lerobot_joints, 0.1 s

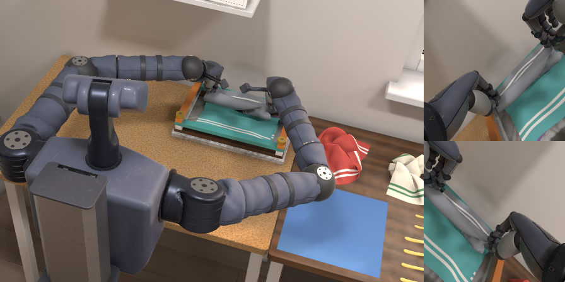R joints 74 51 -66 88 -123 56 -154, 690 -277 893, 23 0 -97, 95 22 22, 0, tips 15 33 123, 21 45 124, 5 44 124, -13 47 122, -28 49 110. L joints 92 3 -93 68 49 -62 62, 688 -88 893, 22 0 -97, -94 25 -22, 0, tips 14 -40 122, 21 -46 124, 2 -46 125, -13 -47 122, -28 -49 110. Torso joints 559. Base. Camera -839 -427 2144, 71 15 -69, 28 -96 8
{"right_j1.pos": 74.0, "right_j2.pos": 50.8, "right_j3.pos": -66.0, "right_j4.pos": 88.2, "right_j5.pos": -123.0, "right_j6.pos": 55.8, "right_j7.pos": -154.3, "right_grip.pos": 0, "right_thumb_x.pos": 14.6, "right_thumb_y.pos": 32.8, "right_thumb_z.pos": 122.5, "right_index_x.pos": 21.4, "right_index_y.pos": 44.7, "right_index_z.pos": 123.7, "right_middle_x.pos": 5.4, "right_middle_y.pos": 43.6, "right_middle_z.pos": 123.8, "right_ring_x.pos": -12.6, "right_ring_y.pos": 47.0, "right_ring_z.pos": 121.9, "right_little_x.pos": -27.6, "right_little_y.pos": 48.5, "right_little_z.pos": 109.5, "left_j1.pos": 92.0, "left_j2.pos": 3.4, "left_j3.pos": -92.8, "left_j4.pos": 68.5, "left_j5.pos": 48.6, "left_j6.pos": -62.0, "left_j7.pos": 61.7, "left_grip.pos": 0, "left_thumb_x.pos": 14.0, "left_thumb_y.pos": -40.3, "left_thumb_z.pos": 121.5, "left_index_x.pos": 20.6, "left_index_y.pos": -46.0, "left_index_z.pos": 124.2, "left_middle_x.pos": 2.5, "left_middle_y.pos": -46.1, "left_middle_z.pos": 125.1, "left_ring_x.pos": -12.9, "left_ring_y.pos": -47.4, "left_ring_z.pos": 121.6, "left_little_x.pos": -28.0, "left_little_y.pos": -48.7, "left_little_z.pos": 109.5, "t1.pos": 558.8, "forward.pos": 0.0, "left.pos": 0.0, "turn_left.pos": 0.0}

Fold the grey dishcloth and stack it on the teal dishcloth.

{"right_j1.pos": 73.9, "right_j2.pos": 51.2, "right_j3.pos": -66.2, "right_j4.pos": 88.7, "right_j5.pos": -121.8, "right_j6.pos": 57.1, "right_j7.pos": -154.3, "right_grip.pos": 0, "right_thumb_x.pos": 18.5, "right_thumb_y.pos": 59.5, "right_thumb_z.pos": 110.8, "right_index_x.pos": 18.1, "right_index_y.pos": 29.1, "right_index_z.pos": 116.0, "right_middle_x.pos": 5.0, "right_middle_y.pos": 37.6, "right_middle_z.pos": 119.4, "right_ring_x.pos": -12.6, "right_ring_y.pos": 47.4, "right_ring_z.pos": 121.6, "right_little_x.pos": -27.6, "right_little_y.pos": 48.5, "right_little_z.pos": 109.5, "left_j1.pos": 91.6, "left_j2.pos": 3.5, "left_j3.pos": -92.4, "left_j4.pos": 69.1, "left_j5.pos": 49.9, "left_j6.pos": -63.3, "left_j7.pos": 61.6, "left_grip.pos": 0, "left_thumb_x.pos": 19.2, "left_thumb_y.pos": -64.0, "left_thumb_z.pos": 109.6, "left_index_x.pos": 18.9, "left_index_y.pos": -29.1, "left_index_z.pos": 115.7, "left_middle_x.pos": 5.4, "left_middle_y.pos": -37.7, "left_middle_z.pos": 120.1, "left_ring_x.pos": -12.9, "left_ring_y.pos": -47.3, "left_ring_z.pos": 121.6, "left_little_x.pos": -27.9, "left_little_y.pos": -48.7, "left_little_z.pos": 109.5, "t1.pos": 558.8, "forward.pos": -0.1, "left.pos": 0.0, "turn_left.pos": 0.0}
